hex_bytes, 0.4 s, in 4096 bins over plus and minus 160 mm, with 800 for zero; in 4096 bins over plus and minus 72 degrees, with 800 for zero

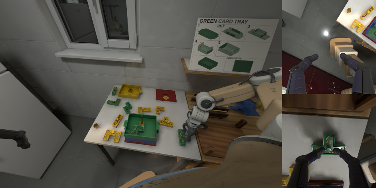R 281 634 284, 0 100 0, -13 0 -99, 21, tips 0 -19 146, 0 19 147. L -380 312 94, 0 100 0, 90 0 44, 59, tips 0 38 146, 0 -38 146. Base. Head -26 43. Camera 1478, 0 68 73, 100 0 0

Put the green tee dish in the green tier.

8087FB831800800800D7F8008188008007DC805800800800800800800869800800800800800800800800800800800
